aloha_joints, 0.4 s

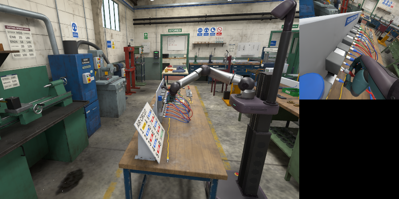R joints 28 75 66 73 75 -89 -37, 690 -68 201, 29 -1 -96, -4 -100 0, 1, tips 20 35 105, 19 57 107, 6 45 63, -10 43 55, -22 42 50. Torso joints 880. Base. Camera 632 1364 709, 14 -94 -31, -99 -15 -2
[0.491, 1.316, 1.148, 1.280, 1.303, -1.545, -0.645, 0.01, 0.020, 0.035, 0.105, 0.019, 0.057, 0.107, 0.006, 0.045, 0.063, -0.010, 0.043, 0.055, -0.022, 0.042, 0.050, 0.880, 0.000, 0.000, 0.000]

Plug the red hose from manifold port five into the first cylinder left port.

[0.482, 1.316, 1.149, 1.252, 1.307, -1.546, -0.664, 0.00, 0.023, 0.058, 0.092, 0.024, 0.037, 0.093, 0.006, 0.045, 0.063, -0.010, 0.043, 0.055, -0.022, 0.042, 0.051, 0.880, 0.000, 0.000, 0.000]
